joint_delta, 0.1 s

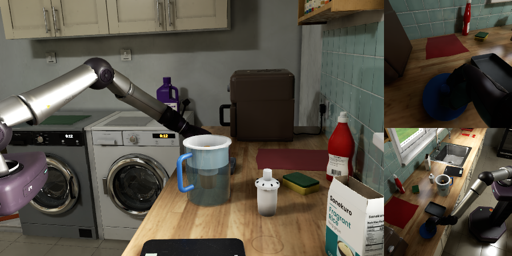R joints -41 71 6 51 107 -43 -27, 698 450 31, 47 44 -77, 68 -74 0, 26, tips 15 18 124, 15 74 125, 6 44 74, -10 40 64, -22 39 59. Torso joints 747. Base. Camera 488 -849 438, 10 97 -24, 99 -11 -4

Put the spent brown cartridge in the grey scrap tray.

R521442521542519480446497t500501500i500501500m500500501r500500502l501500501
